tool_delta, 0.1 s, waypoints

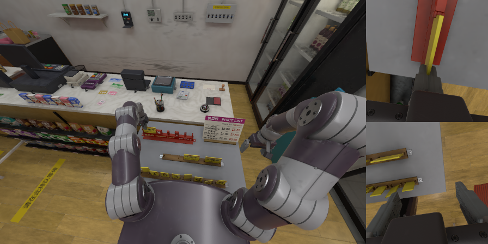R 362 589 286, 0 100 1, 99 0 -11, 94. L -306 794 587, 0 100 1, -13 1 -99, 4. Base. Camera 914, 0 78 63, 100 0 0

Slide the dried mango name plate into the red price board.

R499500500500499500500 L500500500500500500526 B500500500
